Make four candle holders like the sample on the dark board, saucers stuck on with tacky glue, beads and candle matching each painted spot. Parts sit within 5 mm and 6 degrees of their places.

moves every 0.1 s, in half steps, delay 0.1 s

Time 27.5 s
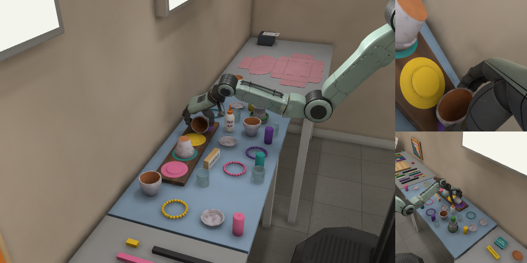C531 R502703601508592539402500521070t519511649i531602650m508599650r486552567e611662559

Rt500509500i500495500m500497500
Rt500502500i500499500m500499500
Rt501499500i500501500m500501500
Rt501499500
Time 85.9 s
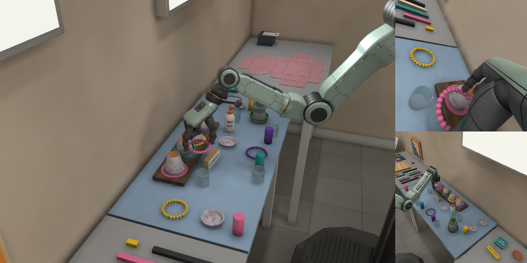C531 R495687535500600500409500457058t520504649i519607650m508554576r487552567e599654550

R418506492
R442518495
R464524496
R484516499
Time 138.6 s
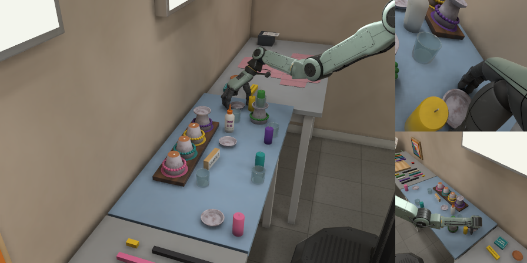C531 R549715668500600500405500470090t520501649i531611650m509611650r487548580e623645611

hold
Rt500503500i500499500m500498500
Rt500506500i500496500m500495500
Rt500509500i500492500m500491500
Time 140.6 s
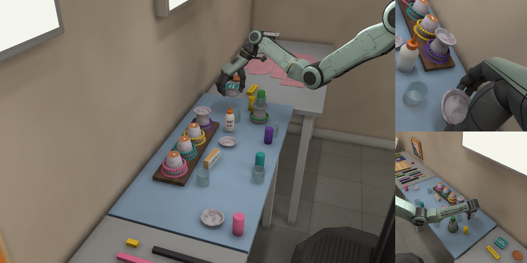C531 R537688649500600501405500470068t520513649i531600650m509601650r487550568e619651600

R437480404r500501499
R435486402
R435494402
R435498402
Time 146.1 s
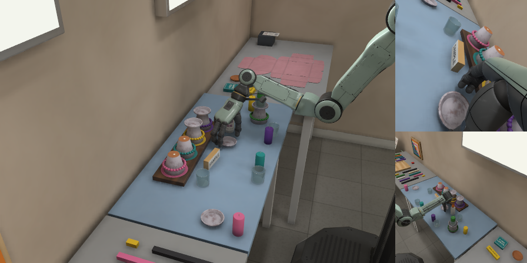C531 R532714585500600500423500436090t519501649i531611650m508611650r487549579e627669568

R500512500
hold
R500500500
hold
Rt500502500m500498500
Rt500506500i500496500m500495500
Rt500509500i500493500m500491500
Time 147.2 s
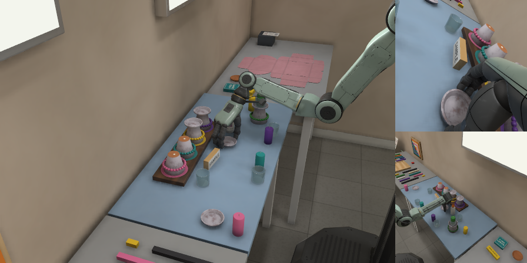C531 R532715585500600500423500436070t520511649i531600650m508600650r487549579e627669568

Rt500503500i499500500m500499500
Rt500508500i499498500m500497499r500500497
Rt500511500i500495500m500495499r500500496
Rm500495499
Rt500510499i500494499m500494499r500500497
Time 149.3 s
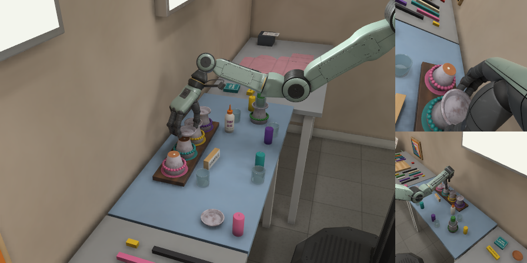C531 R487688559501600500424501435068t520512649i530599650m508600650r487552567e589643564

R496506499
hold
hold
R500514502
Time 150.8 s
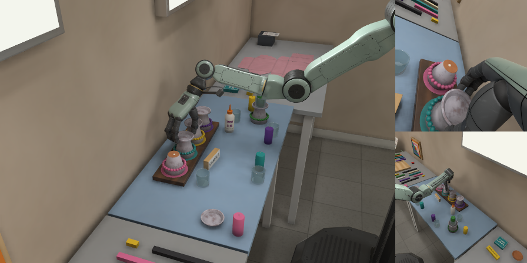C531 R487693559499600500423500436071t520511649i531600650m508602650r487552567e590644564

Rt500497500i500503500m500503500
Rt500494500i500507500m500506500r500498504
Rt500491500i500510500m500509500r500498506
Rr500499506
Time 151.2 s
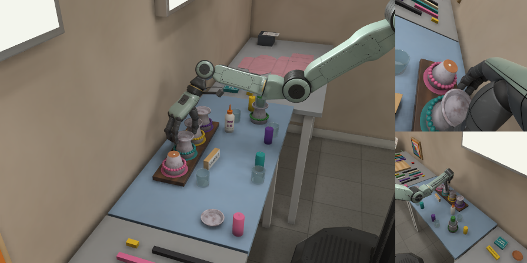C531 R487693559499600500423500436083t520505649i531607650m508607650r487550570e590644564

Rt500496500i500504500r500499507
Rr500499506
R500494500r500498505
R500470498r500499503
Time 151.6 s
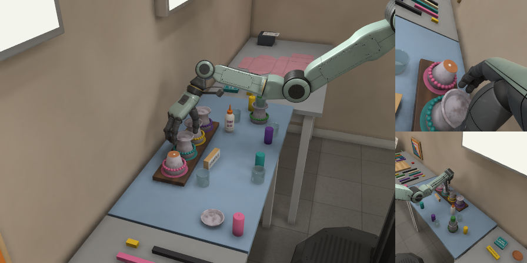C531 R487692559499600500423500436091t519501649i531611650m509611650r487549578e590644564

R503450488
R516464446
R528488400
R533500378
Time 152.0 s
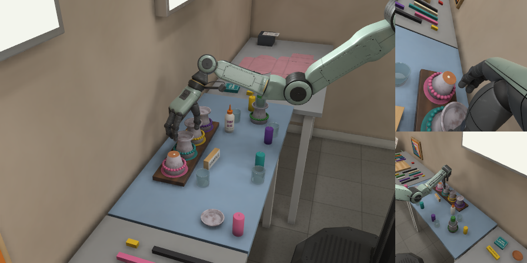C531 R490685548499600500423499436091t519501649i531611650m508611650r487548579e593648558

R533500378
R534502382
R534502382
R534502382
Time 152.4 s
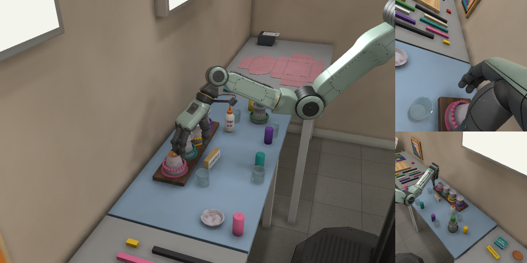C531 R497685521499600500423500436091t519501649i531611650m508611650r487548579e600655546

R534502381
R534508381
R531516384
R531530388
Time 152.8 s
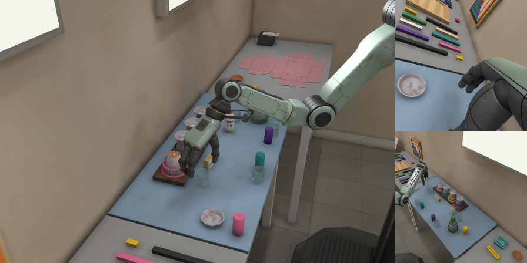C531 R505687494499600500423500436091t519501649i531611650m508611650r487548579e605658535

R529544394
R526566409
R519580432
R513578460
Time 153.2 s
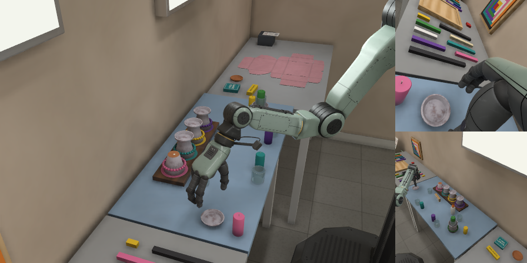C531 R511701474500600501423500436091t519501649i531611650m508611650r487549579e610660527

R506564483
R500538498
hold
hold
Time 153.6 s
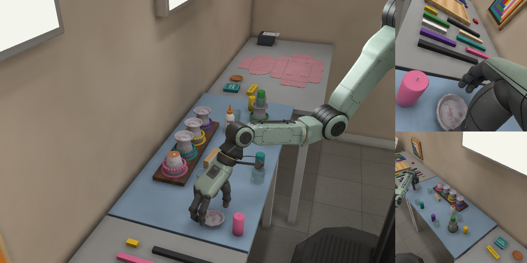C531 R511710472500600500423500436091t520501649i531611650m508611650r487549579e611660526

hold
R500512502
R500524502500500498500
R500526500
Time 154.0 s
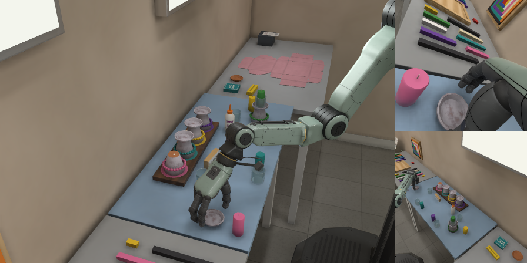C531 R511713472500600500423500436091t520501649i531611650m508611650r487549579e611660526

R498518500
R500510500
hold
hold
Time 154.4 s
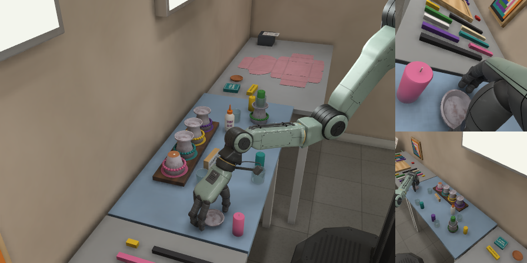C531 R511715472500600500423500436091t520501649i531611650m508611650r487549579e611660526

hold
Rt500503500i500496500m500496500
Rt500507500i500493500m500493500
Rt500510500i500490500m500490500
Rt500511500i500489500m500489500
Rt500510500i500495500m500495500
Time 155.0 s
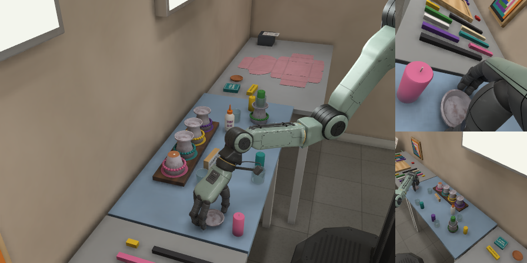C531 R511715472500600500423500436072t520510649i531601650m508602650r487549579e611660526

Rt500498500i500495500m500499500
Rt500501500i500499500m500499500
Rt500505500i500497500m500496500r500500498
Rt501512500i500496500m500495500r500500496
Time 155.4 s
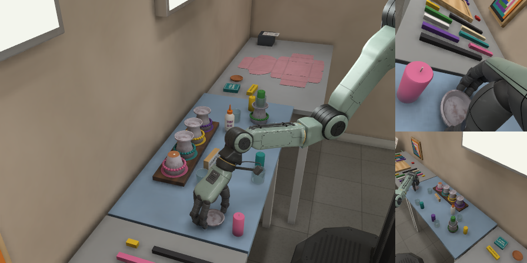C531 R511715472500600500423500436071t520510649i531599650m508600650r487549579e611660526

Rt501511500m500496499
Rt500511500i499495500m500494499r500500496
Ri499494500r500500497
R500482502t500510499r500500497
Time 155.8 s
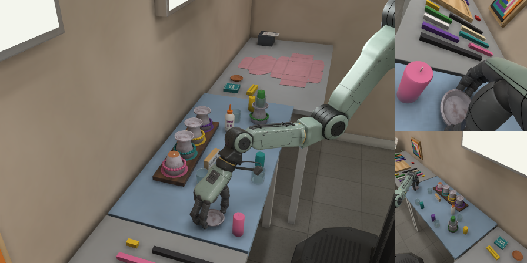C531 R511715472500600500423500436069t520511649i531599650m508600650r487549574e611660526

R497452505r500501497
R489424520
R476408546r500501497
R462414570
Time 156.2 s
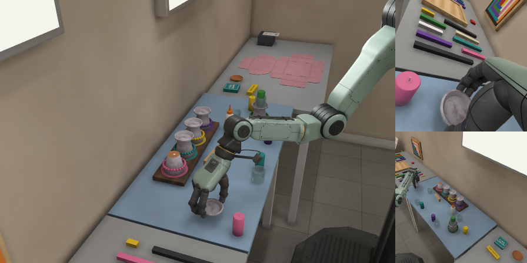C531 R509700477500600500423500436069t519511649i531598650m508599650r487550571e608659528

R449432591r500501497
R443456604
R440474608
R439484612t501511500r499501499
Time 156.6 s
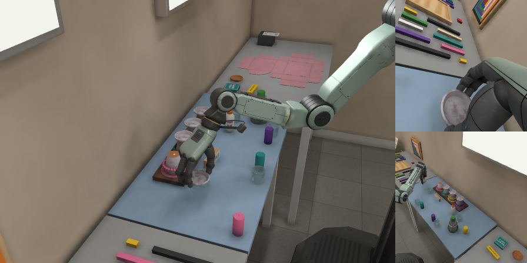C531 R494689502500600500423500436068t519511649i531598650m508599650r487551568e598653536

R439492612
R442496608
R443498604
R452498590
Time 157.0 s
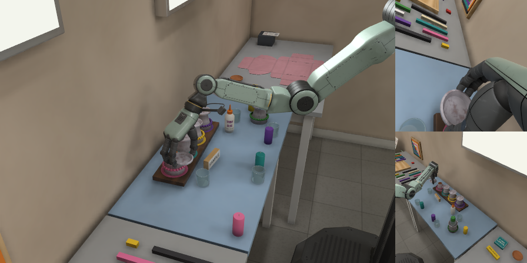C531 R481689525501600500424501436068t520511649i531598650m508599650r486551567e588643547

R463498568
R477500542
hold
R500498502
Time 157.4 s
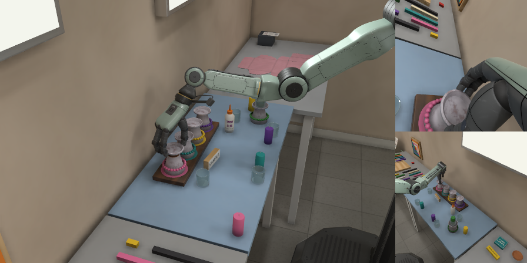C531 R477689533501600500423500436068t520511649i531598650m508599650r486551567e583637552

hold
hold
R500516500
R500528500
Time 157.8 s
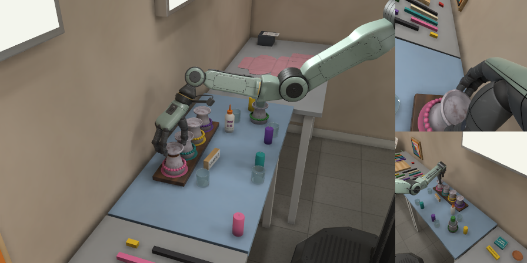C531 R477690533500600500423500436068t520511649i531598650m508599650r486551567e583637552

R500520498500498500500
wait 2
Rt500508500i500497500m500496500
Rt500503500i500499500m500499500
Rt500499500i500501500m500501500
hold
Rt500499500i500501500m500501500
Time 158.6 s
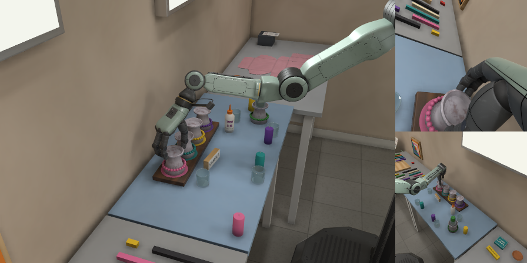C531 R477692533500600500424500435071t520510649i531599650m508600650r486551567e583637552

Rt500499500i500501500m500501500
Rt500497500i500503500m500503500
Rt500494500i500508500m500507500r500499503
Rt500491500i500511500m500510500r500499506
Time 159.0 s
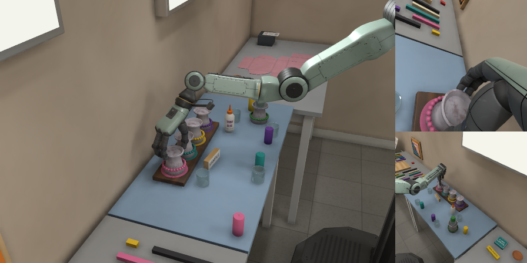C531 R477692533500600500424500435077t520507649i531603650m508604650r486551568e583637552

Rt500494500r500499507
Rr501499507
Rr501499506
R500496500r501498505
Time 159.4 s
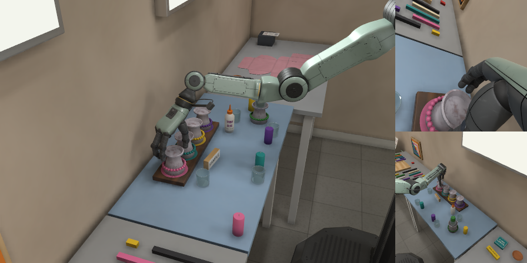C531 R477692533500600500424500435091t519501649i531611650m508611650r487549577e583637552

R500474500r500499503
R504454499
R526464485
R551486472
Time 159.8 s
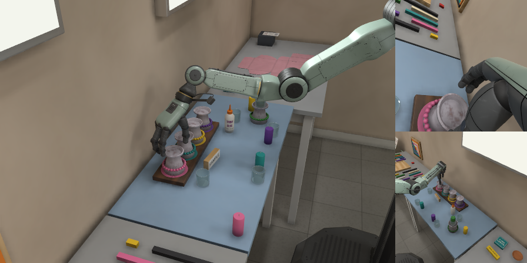C531 R481685531500600500424500435091t519501649i531611650m508611650r487548580e585639551

R568502462
R580514454
R582532452
R573550457
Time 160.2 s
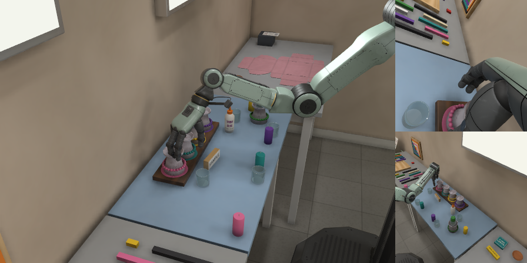C531 R496688522499600500424500435091t519501649i531611650m508611650r487548580e599654547

R554558469
R530558484
R511544494
R505522497
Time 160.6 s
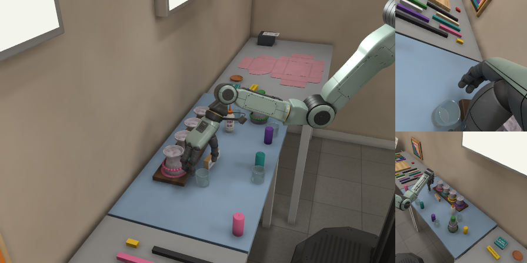C531 R504700518500600500424500435091t519501649i531611650m508611650r487548580e608661545

hold
hold
hold
R498518500t500503500i500498500m500497500
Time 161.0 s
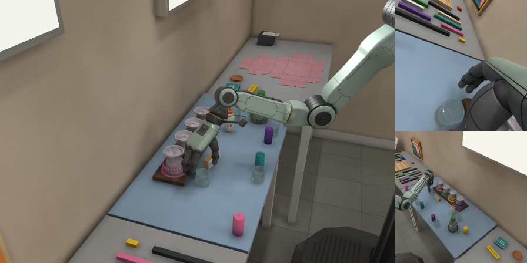C531 R504701518500600500424500435091t519501649i531611650m508611650r487548580e608661545

R498534500t500506500i500494500m500493500
R500538500t500509500i500491500m500490500
R500532500t500510500i500490500m500495500
R500518500t500504500i500496500m500495500
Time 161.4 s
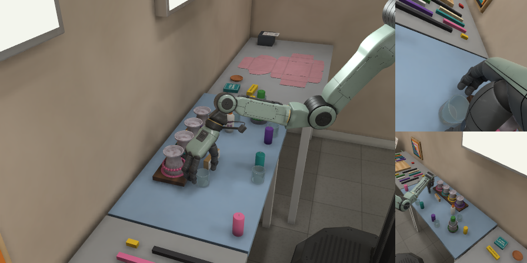C531 R504708518501600500424501435074t520509649i531603650m508603650r487548580e609661545

Rt500503500i500497500m500497500
Rm500498500
Rt500505500i500497500m500498500r500500498
Rt500501500m500497500r500500501
Rt500504500i500495500m500494500r500500501
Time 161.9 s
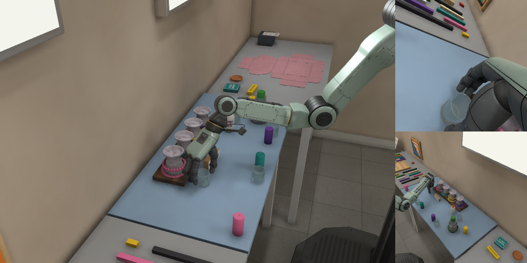C531 R504709518500600500424500435066t520514649i531598650m508599650r487548579e609662545

Rt500506500i500493500m500491500r500500501
Rt500509500i500490500m500490500
Rt500511500i500489500m500489500
Rt500510500i500494500m500495500
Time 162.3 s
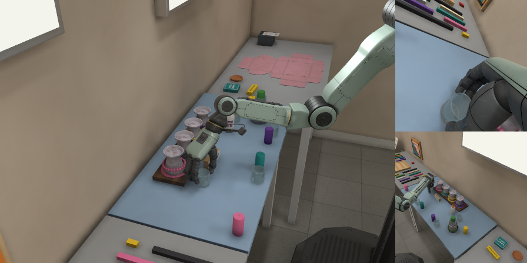C531 R504709518500600500424500435047t520522649i531588650m508588650r487548580e609662545

Rt500504500i500495500m500495500
Rt500501499i500498499m500498499
Rt500504499i499496499m500496499r500500497
Rt500509498i499496499m500495498r500500496
R502494500
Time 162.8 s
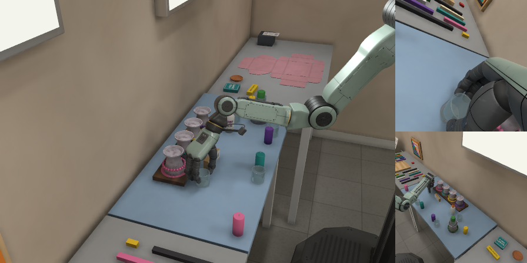C531 R504709518500600500424500435044t520522649i531585650m508586650r487548578e609662545

R502464500t501511498i500495499m500494498r500500496
R500430502m500494499
R493400505r500500497
R484384509r500501497
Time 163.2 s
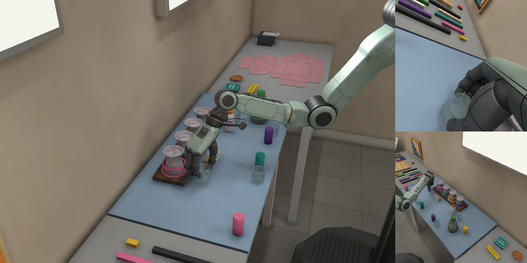C531 R504698518500600500424500435042t520524648i531585650m508586650r487549574e606660545

R455394527
R425420545r500501497
R415454551
R418480550r500501497
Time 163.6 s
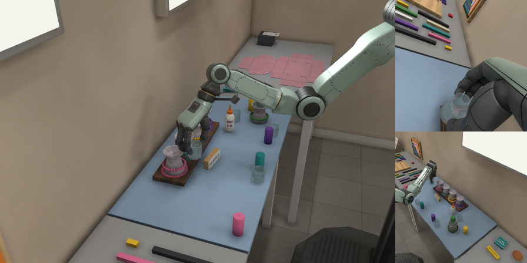C531 R492678525500600500424500435042t520524648i531585650m508585650r487550570e591647549

R431500542500502502500
R450516530
R471522518r500501499
hold
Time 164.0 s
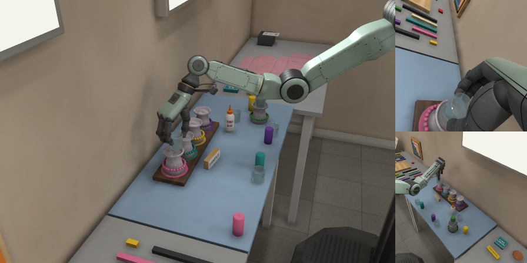C531 R478679533501600500424501436042t520524648i531585650m508585650r487551568e582636552

hold
hold
hold
R498512500
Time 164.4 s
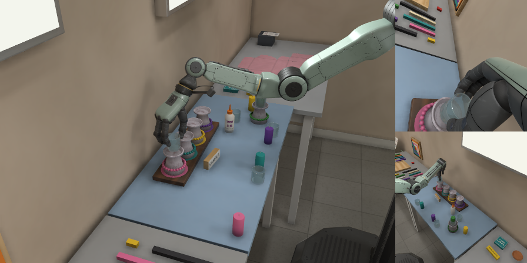C531 R478680533500600500423500436042t520524648i531585650m508585650r487551567e583637552

R496524499
R498524500
R500518498
hold
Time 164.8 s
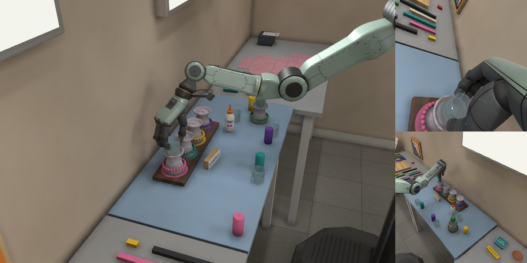C531 R477684533500600500423500436042t520524648i531585650m508585650r487551567e583637552

hold
hold
hold
Rt500505500i500498500m500497499
Rt500501500i500500501m500499500
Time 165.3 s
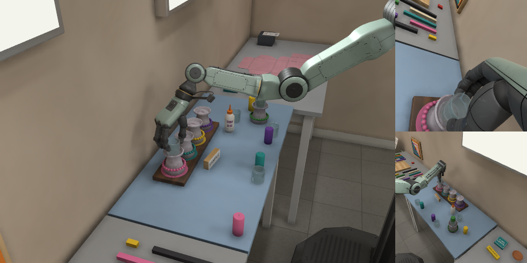C531 R477685533500600500423500436044t520522649i531585650m509586650r487551567e583637552

Rt500499500i500501500m500501500
hold
Rt500499500i500501499m500501500
Rt500499500i500502500m500502500
Rt500495500i500505500m500506500r500500501
Rt500492500i500510500m500510500r500498506
Rt500491500i500511500m500511500r500499506
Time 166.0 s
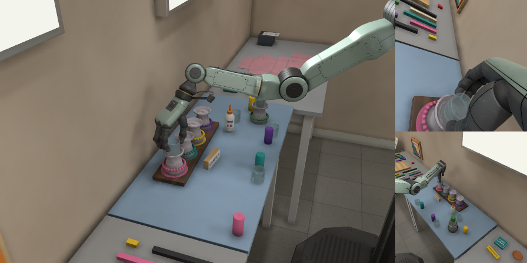C531 R477685533500600500423500436059t520516649i531593650m509594650r487550571e583637552

Rt500495500r500499506
R500500500t500499500r500499506
Rr500499506
R500484500r500499504
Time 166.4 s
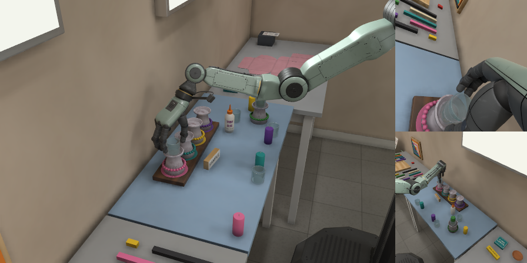C531 R477685533500600500423500436067t520513649i531598650m509600650r487549578e583637552

R500456500
R513440499
R536446496500502498500r500500501
R553458493500504498500
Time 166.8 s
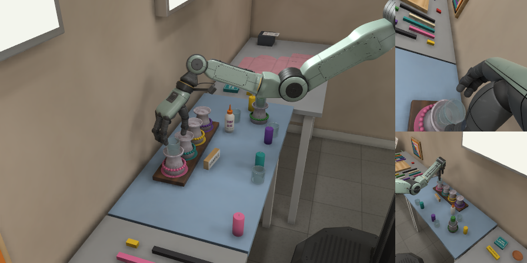C531 R481674533500600500423500436066t520513649i531599650m509600650r487549579e584639552

R566470490500506500500
R579486486500506498500
R587498486500506498500
R593502486500506498500
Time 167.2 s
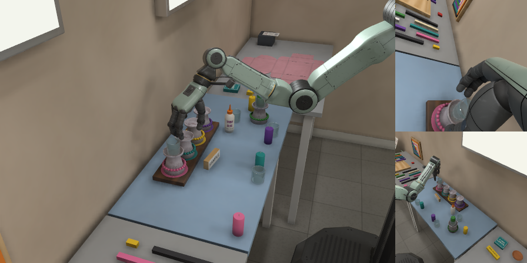C531 R500670530499600500420499441066t520513649i531599650m509600650r487549580e596651550

R601504485498508498500
R608508485498510498500
R614514482501510496500
R617524480501510496500
